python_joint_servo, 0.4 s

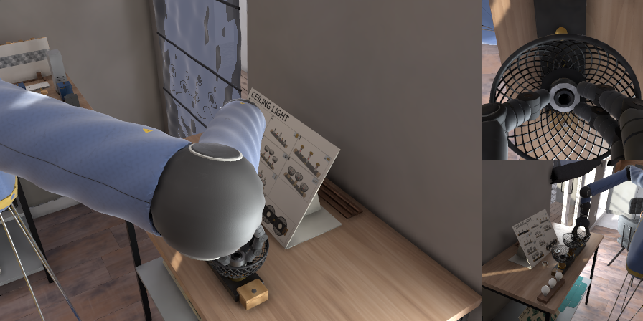R joints 92 65 -112 124 -73 -11 153, 561 -395 88, 1 0 -100, 99 -10 1, 33, tips 0 -28 176, 15 28 178, -15 26 178. Torso joints 827. Base. Camera 179 -1085 877, 42 72 -55, 86 -51 -2
arm.servo_j([1.611, 1.142, -1.956, 2.164, -1.267, -0.186, 2.666])
arm.gripper.move(0.033)
arm.move_thumb(0.000, -0.028, 0.176)
arm.move_index(0.015, 0.028, 0.178)
arm.move_middle(-0.015, 0.026, 0.178)
torso.move(0.827)
base.move(0.000, 0.000, 0.000)

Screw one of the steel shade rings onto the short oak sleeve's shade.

arm.servo_j([1.620, 1.141, -1.973, 2.162, -1.256, -0.185, 2.324])
arm.gripper.move(0.042)
arm.move_thumb(0.000, -0.032, 0.176)
arm.move_index(0.015, 0.033, 0.178)
arm.move_middle(-0.015, 0.031, 0.178)
torso.move(0.828)
